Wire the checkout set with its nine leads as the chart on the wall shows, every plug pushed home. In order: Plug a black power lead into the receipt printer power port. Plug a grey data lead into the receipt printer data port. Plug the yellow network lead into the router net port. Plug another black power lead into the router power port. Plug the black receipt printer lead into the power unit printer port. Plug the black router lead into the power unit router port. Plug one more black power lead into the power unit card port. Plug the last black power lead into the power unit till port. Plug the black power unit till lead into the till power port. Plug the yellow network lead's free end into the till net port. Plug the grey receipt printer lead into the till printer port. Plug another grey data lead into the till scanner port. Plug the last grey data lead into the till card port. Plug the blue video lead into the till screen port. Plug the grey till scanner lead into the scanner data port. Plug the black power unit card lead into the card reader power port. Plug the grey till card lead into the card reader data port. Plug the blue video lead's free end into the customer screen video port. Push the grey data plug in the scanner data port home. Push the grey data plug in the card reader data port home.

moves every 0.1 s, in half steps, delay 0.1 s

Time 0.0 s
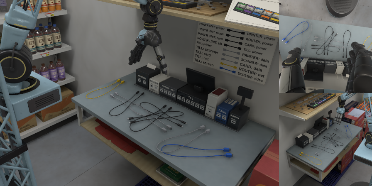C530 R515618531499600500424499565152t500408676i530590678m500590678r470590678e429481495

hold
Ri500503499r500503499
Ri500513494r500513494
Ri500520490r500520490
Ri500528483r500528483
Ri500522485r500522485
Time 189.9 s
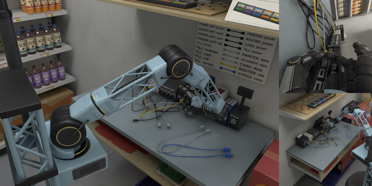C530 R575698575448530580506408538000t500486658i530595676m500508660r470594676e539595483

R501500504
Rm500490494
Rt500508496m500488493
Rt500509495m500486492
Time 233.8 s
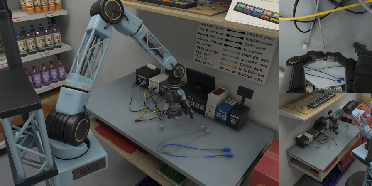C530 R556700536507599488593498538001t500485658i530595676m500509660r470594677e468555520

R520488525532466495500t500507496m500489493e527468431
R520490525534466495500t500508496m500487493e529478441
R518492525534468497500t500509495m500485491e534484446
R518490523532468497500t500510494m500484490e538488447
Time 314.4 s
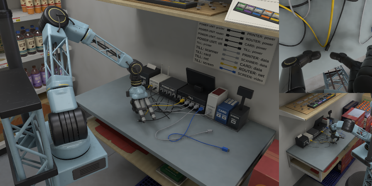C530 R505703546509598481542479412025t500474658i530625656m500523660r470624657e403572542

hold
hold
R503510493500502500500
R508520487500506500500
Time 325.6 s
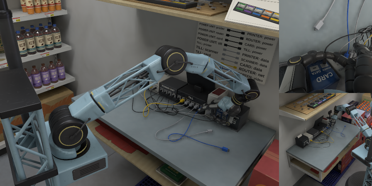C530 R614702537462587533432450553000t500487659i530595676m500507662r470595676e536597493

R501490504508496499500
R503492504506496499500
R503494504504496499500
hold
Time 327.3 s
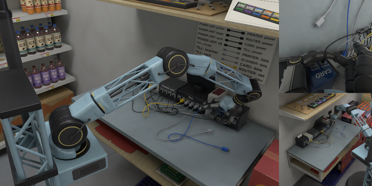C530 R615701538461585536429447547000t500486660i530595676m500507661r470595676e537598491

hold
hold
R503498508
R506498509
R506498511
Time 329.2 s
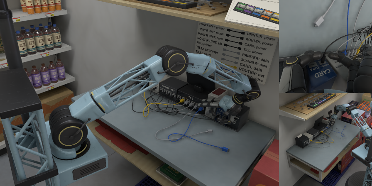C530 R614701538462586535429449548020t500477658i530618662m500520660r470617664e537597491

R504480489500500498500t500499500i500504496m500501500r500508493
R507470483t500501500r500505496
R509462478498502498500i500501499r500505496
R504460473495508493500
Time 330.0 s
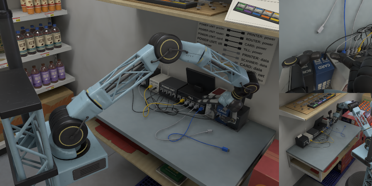C530 R613693529476591533432460561025t500475658i530625657m500523660r470623658e528582489

R439524461480532479500
R438518457480534479500
R437512461480534479500
R444510468480532479500e417450536
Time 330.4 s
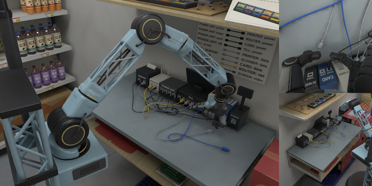C530 R600698521498597524445479581024t500475658i530624657m500523660r470623659e511565494

R457512474483530480500
R473518486486522486500
R487524492491512493500
R496520499495504497500
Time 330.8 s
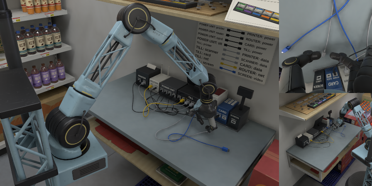C530 R593701516513598513460494591024t500475658i530624657m500523660r470623659e497557500

hold
hold
R500500500
hold
R502506502
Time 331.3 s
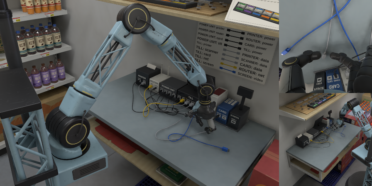C530 R592703516514598511461495592024t500475658i530624657m500523660r470623659e496558501

R507514507
R512522512
R514528514
R514534510500502500500
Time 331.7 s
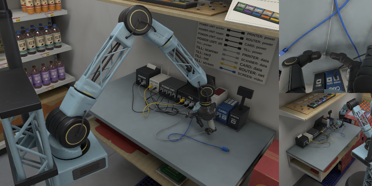C530 R594706517514598511461495592024t500475658i530624657m500523660r470623659e498560503

R513536508500504500500r500503497
R511528506500504500500
R509518503r500503497
R506510499500502500500r500503497
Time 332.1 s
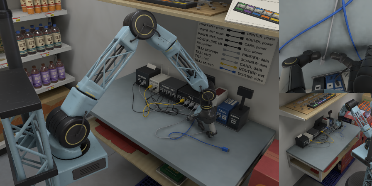C530 R596713519514598511462495592024t500475658i530624657m500523660r470624657e503565505

Rr500503497
Rr500502497
Rt500498502
Rr500500499
Rt500502501m500496500r500500499
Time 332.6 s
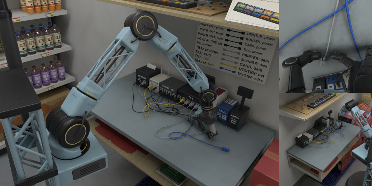C530 R597713519514598511463495593023t500476657i530624657m500523660r470625657e504566505

Rt500503501m500495500r500501499
Rt500503501m500495500
Rt500503501m500495500r500502498
Rt500503501m500495500
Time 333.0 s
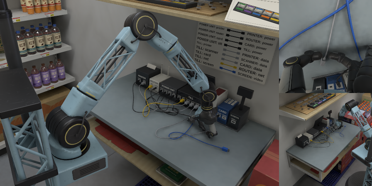C530 R597713519514598511463495593015t500479657i530624657m500517660r470623658e504566505

Rm500495500
Rt500503501m500495500
Rt500503501m500495500
Rt500503501m500495500
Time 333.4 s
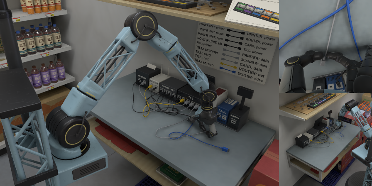C530 R597713519514598511463495593007t500482657i530624657m500512660r470623659e504566505

Rt500503501m500495500
Rt500504501m500495500
Rm500495500
R500506502t500504501m500495500
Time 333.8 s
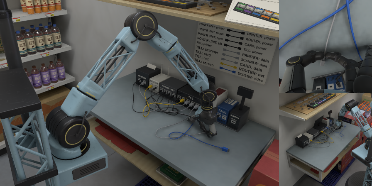C530 R597713519514598511463495593000t500485658i530624657m500508660r470623659e504566505

Rt500501500m500497499
Rt500505497i500496504m500491494r500499500
Rt500509495i500493506m500484490r500496503
Rt500511494i500493506m500482488r500493506
Ri500492506r500492506
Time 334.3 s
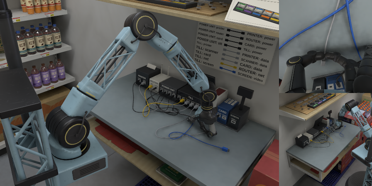C530 R597713519514598511463495593000t500486657i530622660m500505659r470619662e504566505

R500502500i500492506r500493505e496504511
R500498500m500484490r500493505
R500488498i500492506r500492505
R501478496i500492506r500492505
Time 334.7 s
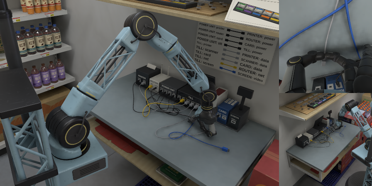C530 R597713519514598512463494593000t500487657i530617663m500505659r470613666e504566505

R502472498t500510494i500492505
R500468502i500492505r500493504
R500470502i500492505r500493504
R500474500i500492504r500493504
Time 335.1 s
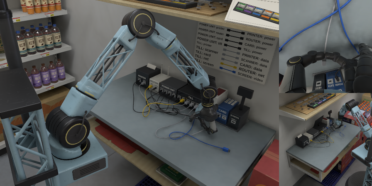C530 R597707519514598511463495593000t500487657i530606671m500505659r470605671e500563505

R500484500t500508496m500486492r500494503
R500492500t500505498i500496502m500491495r500495502
Ri500495502m500492496
Rr500496501
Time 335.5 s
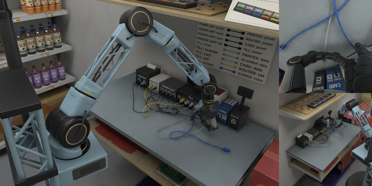C530 R597704519514598511463495593000t500487657i530599674m500505660r470599675e499562504

Rt500507497m500489494
R500506500500504502500t500508496m500487492r500497501
R498516502503508504500t500509495m500485490
R499524506505512505500t500510494m500483489
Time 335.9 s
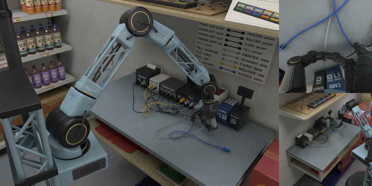C530 R597704519514598511464495593000t500487658i530595676m500505660r470597675e499562505

R499530506505516505500t500511494
R499530504505516505500t500507496i500499501m500488492r500497502
R498524502t500506497m500489494e510514511
R500512498m500490494
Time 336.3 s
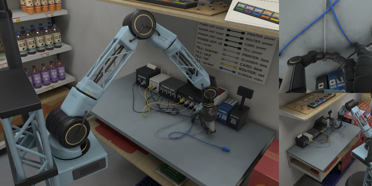C530 R597710521511599513474490596000t500487658i530595676m500505660r470597675e503565505

R500508500500502500500t500507496i500499500m500488493
Rt500508495m500486491r500497501
Rt500509495m500485490
R500500500500500500500t500511494m500483489
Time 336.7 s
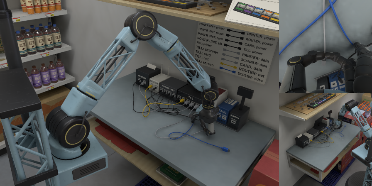C530 R597711521510598515475488596000t500487658i530595676m500505660r470597675e504566505

hold
hold
hold
hold
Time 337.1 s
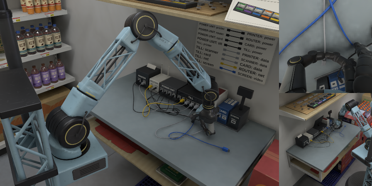C530 R597711521510598516475487596000t500488658i530595676m500505660r470597675e504566505

hold
R500500500500500500500
hold
hold
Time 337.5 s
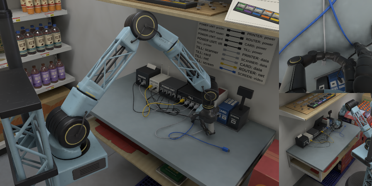C530 R597711521510598516475487596000t500488658i530595676m500505660r470597675e504565504

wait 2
Rt500509495i500503499m500486490r500501500
Rt500501497i500513493m500497495r500512494
Rt500492500i500521488m500511499r500517490
Rt500489501i500526483m500516500r500520487
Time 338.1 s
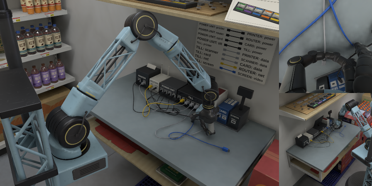C530 R597711521510598516475487596000t500487657i530599674m500506660r470600674e504565504

Rt500488501m500516500r500517487
Rt500493501i500510492m500509501r500512491
Rt500497500m500503500
hold
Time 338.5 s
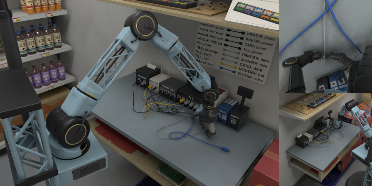C530 R597711521510598516475487596023t500476658i530624658m500522660r470624658e504566505

R498502500491504495500m500499500
R496502501478510489500e467506548
R497502505476510488500
R498500502487506492500
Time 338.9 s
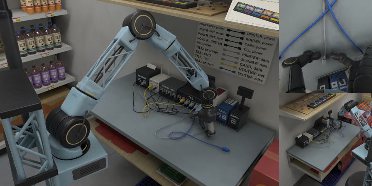C530 R596711520514599508478495597023t500476658i530625657m500522660r470625657e501566509

R502500500495502497500
hold
hold
hold
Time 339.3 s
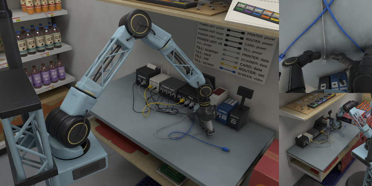C530 R597711520517598502480501598023t500476658i530625657m500521660r470625657e498567514

hold
R506504501500502500500
R514508502502502500500
R516510501502504502500
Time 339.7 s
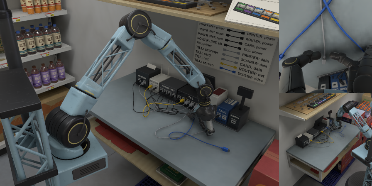C530 R598712521518598502481501598023t500476658i530625657m500521660r470625657e499568514

R510510500i500499501
R504506501502502500500i500499501
R504504499
Rt500501500
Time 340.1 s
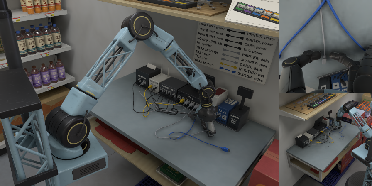C530 R599713521517598504482499598022t500476658i530625657m500521660r470625657e501569513

hold
Ri500499500m500499501
Rt500504500m500496500
hold
Rt500504500m500495500
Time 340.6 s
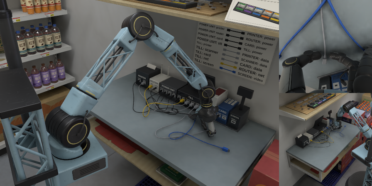C530 R599713521517598504482499598020t500477657i530624657m500520660r470625657e501569513

Rt500504500m500495500
hold
Rt500503500m500495500
Rt500503500m500495500
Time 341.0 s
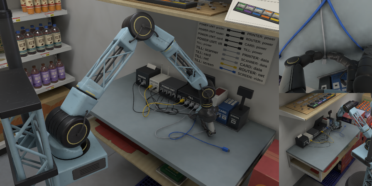C530 R599713521517598505482499598009t500482657i530624658m500514660r470625657e501569512

Rt500503500
Rt500504500m500495500
Rt500499500m500499500
Rt500503498i500499501m500493496r500498501
Rt500508496i500496504m500487492r500495504
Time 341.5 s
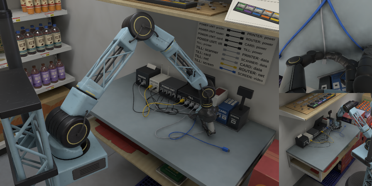C530 R599713521517598504482499598002t500485658i530623658m500510660r470625657e501569512

Rt500511494i500492507m500482489r500491507
Ri500489509r500491508
R500500498i500490508r500492506
R499498496t500510495i500490508r500493505
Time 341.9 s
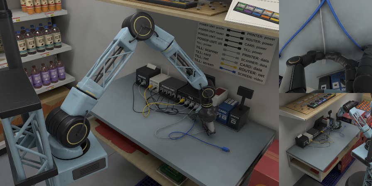C530 R599713521517598505482498598000t500486657i530622659m500508659r470616664e501569512

R499496492i500490508r500493505
R496496490r500492505
R492498487t500511494i500491507r500494504
R489500483i500491507r500494504
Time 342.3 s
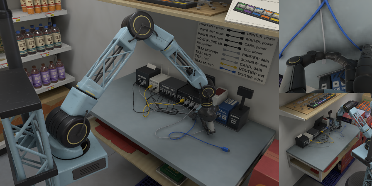C530 R599712521517598504483499598000t500486657i530617664m500508659r470611668e500567512

R487498482r500493504
R487492484
R490482485
R492472487m500483489r500492505
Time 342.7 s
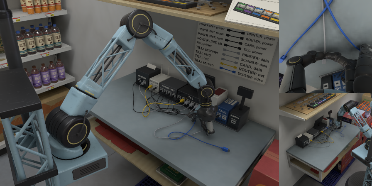C530 R597710519517598504483499599000t500486657i530612667m500508659r470608670e499566511

R494466491
R495468495
R497482496
R500492498
